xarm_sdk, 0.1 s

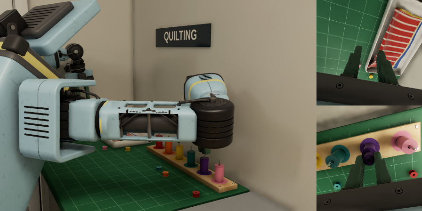R 478 -468 97, 11 -8 -99, -60 -80 0, 19. L 672 149 196, 15 -9 -98, 83 -54 17, 28. Base. Camera -527 -767 418, 90 41 -17, 42 -91 0
right.set_servo_cartesian([478.3, -468.4, 96.6, 179.9, -7.8, -36.8])
right.set_gripper_position(149)
left.set_servo_cartesian([672.2, 149.4, 196.0, 170.0, -0.3, 57.1])
left.set_gripper_position(214)
base.move(0.0, 0.0, 0.0)

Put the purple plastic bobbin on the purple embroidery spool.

right.set_servo_cartesian([478.6, -468.0, 90.8, 180.0, -7.8, -36.8])
right.set_gripper_position(112)
base.move(0.1, 0.0, 0.0)
